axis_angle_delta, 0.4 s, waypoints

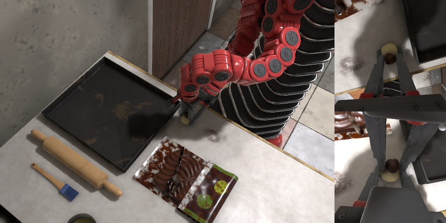R 448 297 17, 60 35 -72, 50 -87 0, 38. L 452 298 52, -8 -5 -100, 50 -87 0, 24. Camera 699 934 1083, -14 -53 -83, -98 18 5

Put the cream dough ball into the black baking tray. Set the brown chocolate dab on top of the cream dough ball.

right gripper: 3.8
left position: -0.1 0.0 -0.4; rotation: -0.64 0.60 -0.48 0.1; gripper: 3.4
